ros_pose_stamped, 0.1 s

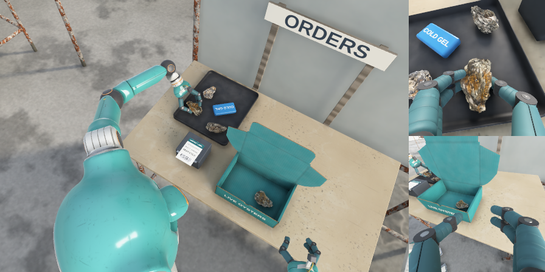R 494 -255 1004, 49 72 -50, 83 -56 0, 50, tips 0 -34 145, 12 33 147, -12 33 147. L 442 497 823, 33 -54 -77, -91 -38 -13, 38, tips 0 27 145, 12 -28 146, -12 -27 146. Base. Camera 82 -283 2031, 25 44 -86, 91 -40 5
right_pose: {position: {x: 0.4945, y: -0.2553, z: 1.0045}, orientation: {x: -0.766, y: -0.406, z: -0.441, w: 0.233}}
right_gripper: {position: 0.0496}
right_thumb: {thumb_x: 0.0000, thumb_y: -0.0341, thumb_z: 0.1455}
right_index: {index_x: 0.0115, index_y: 0.0326, index_z: 0.1468}
right_middle: {middle_x: -0.0115, middle_y: 0.0326, middle_z: 0.1468}
left_pose: {position: {x: 0.4424, y: 0.4974, z: 0.8234}, orientation: {x: 0.772, y: -0.538, z: 0.311, w: 0.135}}
left_gripper: {position: 0.0377}
left_thumb: {thumb_x: 0.0000, thumb_y: 0.0272, thumb_z: 0.1446}
left_index: {index_x: 0.0115, index_y: -0.0276, index_z: 0.1460}
left_middle: {middle_x: -0.0115, middle_y: -0.0274, middle_z: 0.1464}
base: {forward: 0.0000, left: 0.0000, turn_left: 0.000}

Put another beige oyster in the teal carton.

right_pose: {position: {x: 0.4946, y: -0.2550, z: 1.0046}, orientation: {x: -0.766, y: -0.406, z: -0.441, w: 0.233}}
right_gripper: {position: 0.0499}
right_thumb: {thumb_x: 0.0000, thumb_y: -0.0345, thumb_z: 0.1457}
right_index: {index_x: 0.0115, index_y: 0.0334, index_z: 0.1467}
right_middle: {middle_x: -0.0115, middle_y: 0.0334, middle_z: 0.1467}
left_pose: {position: {x: 0.4411, y: 0.4968, z: 0.8233}, orientation: {x: 0.774, y: -0.536, z: 0.308, w: 0.137}}
left_gripper: {position: 0.0226}
left_thumb: {thumb_x: 0.0000, thumb_y: 0.0133, thumb_z: 0.1404}
left_index: {index_x: 0.0115, index_y: -0.0149, index_z: 0.1431}
left_middle: {middle_x: -0.0115, middle_y: -0.0135, middle_z: 0.1433}
base: {forward: -0.0001, left: 0.0000, turn_left: 0.000}
